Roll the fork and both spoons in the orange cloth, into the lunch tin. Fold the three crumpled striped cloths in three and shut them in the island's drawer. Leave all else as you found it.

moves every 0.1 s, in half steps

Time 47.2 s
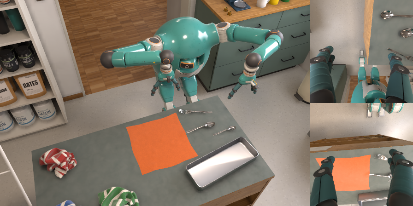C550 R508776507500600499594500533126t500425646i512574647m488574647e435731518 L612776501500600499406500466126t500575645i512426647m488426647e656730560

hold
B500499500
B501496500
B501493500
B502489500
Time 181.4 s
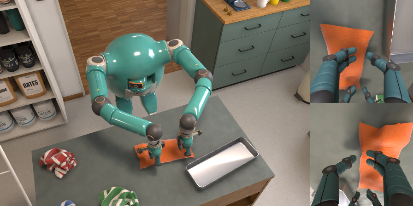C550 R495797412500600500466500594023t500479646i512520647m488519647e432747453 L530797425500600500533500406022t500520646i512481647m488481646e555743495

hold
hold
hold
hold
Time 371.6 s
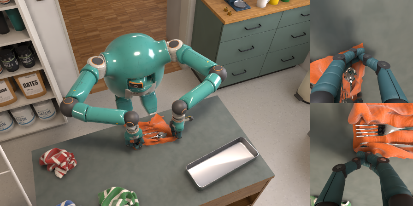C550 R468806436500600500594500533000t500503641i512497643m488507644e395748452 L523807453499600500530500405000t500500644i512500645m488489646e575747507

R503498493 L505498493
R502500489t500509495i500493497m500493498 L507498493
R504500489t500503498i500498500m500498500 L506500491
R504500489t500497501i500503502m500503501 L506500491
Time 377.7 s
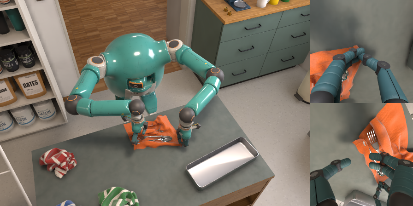C550 R475789440500600500532500595036t500470630i512523631m488523631e402743452 L530806441499600501530501405000t500500644i512499645m488489646e571748504

R506496531500468500500t500505498i500497500
R506496531500468500500t500505500
R504500532502468500500t500506500
R505496534500468500500i500499499m500499499
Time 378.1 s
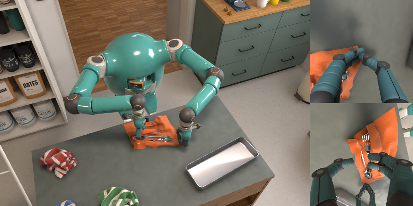C550 R476789447500600500508500600028t500476630i512521631m488521631e402742452 L530806441499600501530501405000t500500644i512499645m488489646e571747504

R503498526500478500500t500507497i500496498m500496498
R502500510500490500500t500501499i500499499m500499499
Rt500500501i500501501m500501501
R500500500m500502501
R500500500t500499501
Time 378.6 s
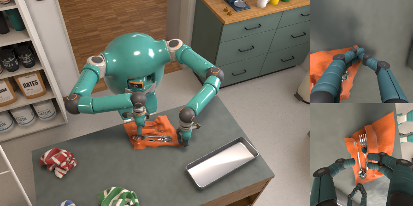C550 R476789449500600499500501600025t500478629i512520630m488520630e402742452 L530806441499600501530501405000t500500644i512499645m488489646e571747504

R491500498500498500500 L502500500
R481498496502496500500 L500502500
R473496495502494500500 L498504500
R470496494500492500500 L496504503
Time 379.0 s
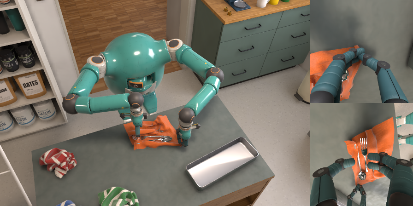C550 R472788449500600500498500600026t500478630i512521631m488521630e399743452 L530806441499600501530501405000t500500644i512499645m488489646e571748504

R470496494500492500500 L496504503
R470496494500494502500 L496504503
R477498496500496502500
hold
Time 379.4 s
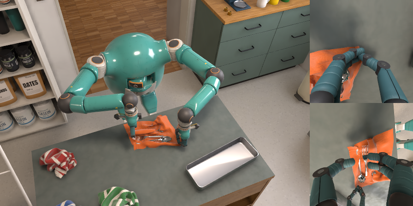C550 R466787447500600500493500600026t500478630i512521631m488521630e393743454 L529807442499600500530501405000t500500644i512499645m488489646e571748504

L500500500
hold
hold
Lt500487491i500509494m500512494
Lt500508499i500490500m500497499
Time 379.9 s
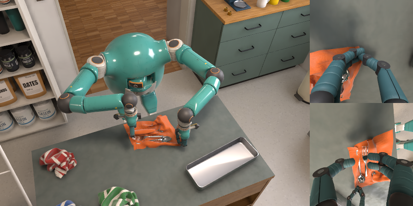C550 R466787447500600500493500600026t500478630i512521631m488521630e393743454 L529807442499600500530501405000t500500644i512499645m488489646e571748504

Lt500528502i500477502m500480501
Lt500534502i500472502m500475501
Lt500531502i500472502m500477501
Lt500516500i500482500m500489500
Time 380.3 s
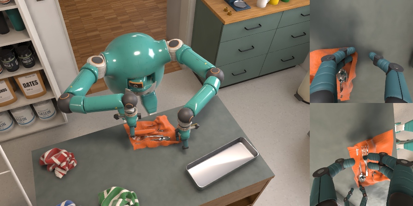C550 R466787447500600500493500600026t500478630i512521631m488521630e393743454 L529807442499600500530501405043t500531646i512474647m488467647e571748504

hold
hold
hold
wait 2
L498498500
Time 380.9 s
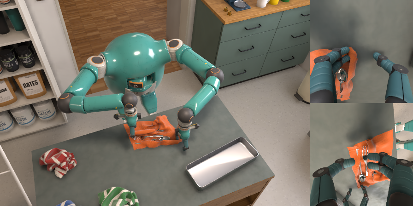C550 R466787447500600500493500600026t500478630i512521631m488521630e393743454 L529807442499600500530501405056t500537645i512464647m488464647e571748504

L498494500
L500488500
L502482502
L502476502
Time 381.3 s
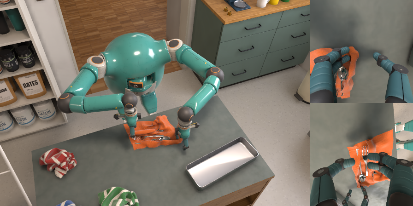C550 R466787447500600500493500600026t500478630i512521631m488521630e393743454 L529805442499600500530500405056t500537645i512464647m488464647e571747504

L500476502
L501480504
L493484505500504498500
L483488509500510498500
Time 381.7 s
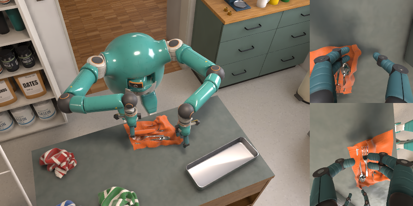C550 R466787447500600500493500600026t500478630i512521631m488521630e393743454 L529800443500600500529500404056t500537645i512464647m488464647e571744504

L469490516500516500500
L458492522500516500500
L446494527500514500500
L440494528500514500500
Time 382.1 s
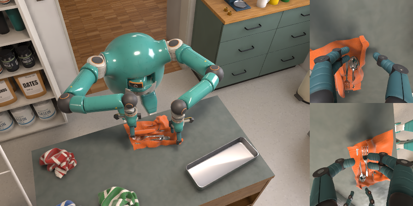C550 R466787447500600500493500600026t500478630i512521631m488521630e393743454 L520798447500600500518500402056t500537645i512464647m488464647e569743503

L453496521500512500500
L480500510
hold
hold
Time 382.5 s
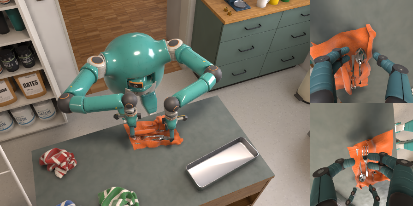C550 R466787447500600500493500600026t500478630i512521631m488521630e393743454 L514798450500600500513500401056t500537645i512464647m488464647e567743502

L498500500t500499500i500501500m500501500
R496500499 L484500499t500491500i500509500m500509500
R492500500 L469500498t500488500i500512500m500512500
R489500498 L465500499500498500500t500488500i500512500m500512500
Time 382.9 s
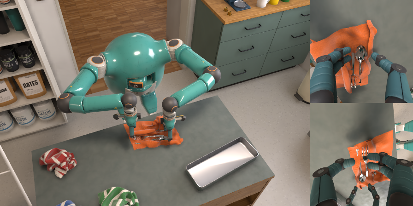C550 R466787447500600500493500600026t500478630i512521631m488521630e392743454 L510798450500600500513500401043t500530646i512470647m488470647e565743501

R491500498 L467500498t500488500i500513500m500512500
R494498499 L469502498t500491500i500508500
R492498500 L473502497t500494498i500505498m500505498
R492500500 L475502499t500497500i500504500m500503500
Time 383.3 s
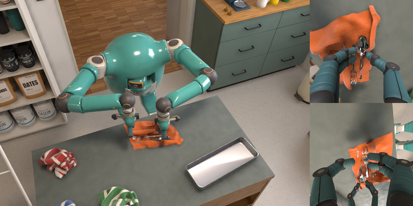C550 R464787447500600500493500600026t500478630i512521631m488521630e391742454 L503798449500600500514500401020t500519645i512482647m488481646e560743498

R492500500 L475502499500498500500t500495499i500504499m500504499
R492498500 L477504498t500488495i500510497m500510497
R489498498 L481504498t500501500i500501500m500501500
R489500498 L484506499t500494498i500505499m500505499
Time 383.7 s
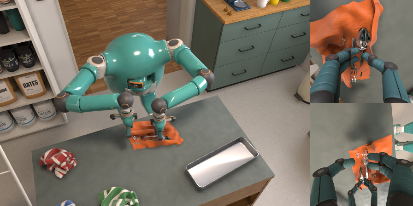C550 R462787447500600500493500600026t500478630i512521631m488521630e389742455 L499799449500600500515500401006t500511642i512488645m488488645e556743496

R492500500 L485506499t500505503i500497502m500498502
R492498500 L487510498t500496499i500503499m500503499
R490498500 L490514500t500504502i500498501m500497501
R490498500 L492518500i500498501m500498501
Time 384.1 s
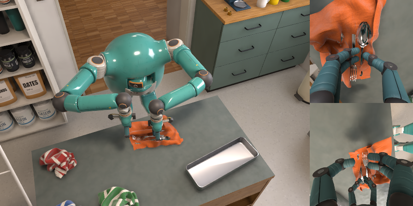C550 R460787447500600500493500600026t500478630i512521631m488521630e387742456 L496801449500600500515500401007t500512644i512488645m488488645e554745495

R492498500 L492516500
L496510499
hold
hold
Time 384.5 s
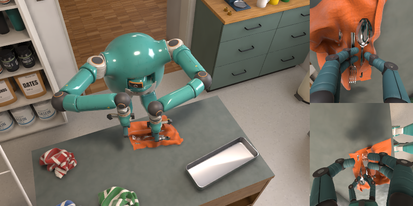C550 R459786447500600500493500600026t500478630i512521631m488521630e386742456 L495804448500600500515500401012t500515645i512486647m488485647e554746495

hold
L500508500
L500516500
L500518500
L500516500
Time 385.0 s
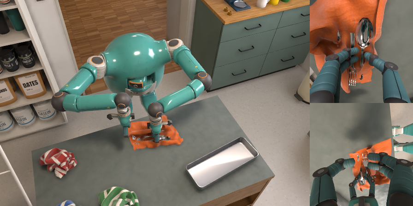C550 R459786446500600500493500600026t500478630i512521631m488521630e386742456 L495806448500600500515500401012t500515645i512486647m488485647e554747494

L500510500
hold
hold
hold
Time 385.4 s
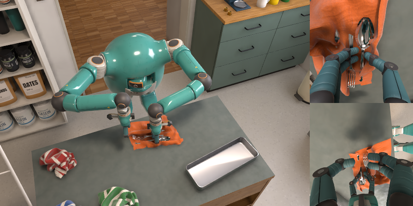C550 R459786446500600500493500600026t500478630i512521631m488521630e386742456 L495807448500600500515500401012t500515645i512486647m488485646e554748494

hold
hold
Lt500497500i500504500m500504500
Lt500496500i500505500m500505500
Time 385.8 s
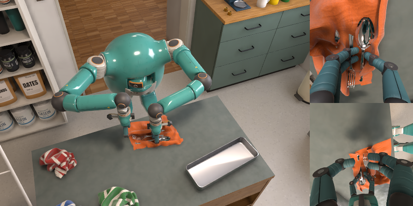C550 R459786446500600500493500600026t500478630i512521631m488521630e386742456 L495807448500600500515500401010t500514645i512487647m488487647e554748494

Lt500496500i500505500
Lt500496500i500505500m500505500
Lt500496500i500505500m500505500
Lt500501500i500503500m500505500
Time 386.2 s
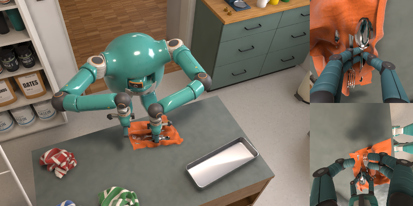C550 R459786446500600500493500600026t500478630i512521631m488521630e386742456 L495807448500600500515500401002t500511646i512492647m488491647e554748494

Lt500497499i500503499m500503499
Lt500491496i500507497m500507497
Lt500485494i500511495m500509495
Lt500486494m500510496
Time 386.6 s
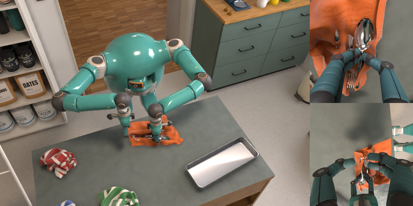C550 R459786446500600500493500600026t500478630i512521631m488521630e386742456 L495807448500600500515500401000t500505643i512497645m488496645e554748494

Lm500507497
Lt500496499i500504499m500504499
Lt500499500i500502500m500501500
hold
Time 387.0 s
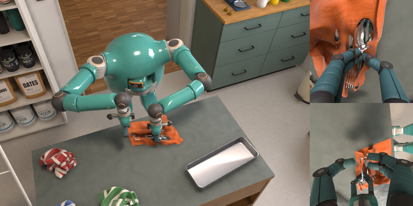C550 R459786446500600500493500600026t500478630i512521631m488521630e386742456 L495807448500600500515500401000t500505644i512496646m488496646e554748494

Lt500498499i500503499m500502499
Lt500497499
hold
L502498500
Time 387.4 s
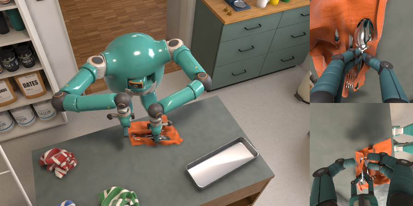C550 R459786446500600500493500600026t500478630i512521631m488521630e386742456 L495807448500600500515500401000t500505644i512497646m488496646e554748494

L506494501
L508492500
L508492500m500503499
L508492500
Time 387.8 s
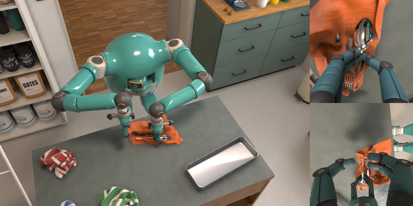C550 R459786446500600500493500600026t500478630i512521631m488521630e386742456 L496806449500600500515500401000t500505644i512497646m488496646e555747495

L510494500
L511494502
L511496502t500496499
L511496502t500495498i500505498m500504498
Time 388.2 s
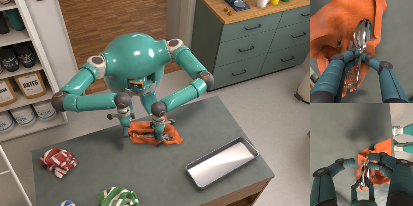C550 R459786446500600500493500600026t500478630i512521631m488521630e386742456 L499805449500600500515500401000t500505644i512496646m488496646e557746496

L511496502t500494497i500506497m500505498
L512496500t500492496i500507496m500507497
L512496500t500491496i500508496
L513498502t500491495i500509496m500508496
